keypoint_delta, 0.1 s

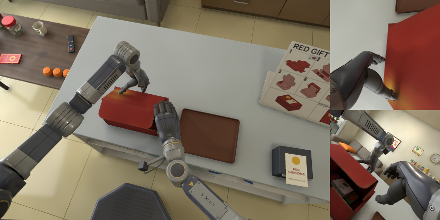R -50 752 295, -14 76 63, -17 -65 74, 65, tips 15 7 125, 21 87 126, 4 87 126, -12 87 122, -28 89 109. L -176 849 456, -52 82 -23, -72 -57 -39, 96, tips 15 13 123, 21 -102 125, 4 -106 125, -12 -107 122, -28 -104 102. Base. Camera 952, -4 92 39, 100 4 0

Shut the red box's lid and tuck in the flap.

R452478513508512462511527485t500500500i500500500m500500500r500500500l500500500 L499500500501500500501500500t501499500i500497499m500501500r500500500l500500500 B500500500
